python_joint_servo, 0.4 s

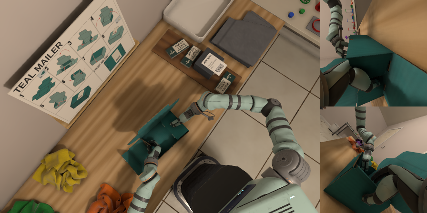R joints 43 49 -38 103 113 -49 -41, 494 -74 69, 18 44 -88, 13 87 47, 42, tips 13 11 104, 17 65 105, 4 66 105. L joints 43 52 -52 117 43 -46 -15, 506 97 24, 70 2 -72, -4 100 -1, 0, tips 12 -32 103, 17 -42 105, 2 -41 105. Torso joints 197. Base. Camera 429 102 1197, 16 -15 -98, -66 -75 0
right.servo_j([0.746, 0.861, -0.664, 1.796, 1.968, -0.848, -0.709])
right.gripper.move(0.042)
right.move_thumb(0.013, 0.011, 0.104)
right.move_index(0.017, 0.065, 0.105)
right.move_middle(0.004, 0.066, 0.105)
left.servo_j([0.747, 0.911, -0.904, 2.045, 0.758, -0.805, -0.262])
left.gripper.move(0.000)
left.move_thumb(0.012, -0.032, 0.103)
left.move_index(0.017, -0.042, 0.105)
left.move_middle(0.002, -0.041, 0.105)
torso.move(0.197)
base.move(0.000, 0.000, 0.000)

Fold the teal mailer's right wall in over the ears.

right.servo_j([0.847, 0.893, -0.787, 1.894, 1.622, -0.867, -0.510])
right.gripper.move(0.034)
right.move_thumb(0.013, 0.015, 0.104)
right.move_index(0.017, 0.062, 0.105)
right.move_middle(0.004, 0.064, 0.105)
left.servo_j([0.734, 0.905, -0.901, 2.038, 0.733, -0.787, -0.272])
left.move_thumb(0.017, -0.062, 0.088)
left.move_index(0.016, -0.022, 0.094)
left.move_middle(0.005, -0.032, 0.099)
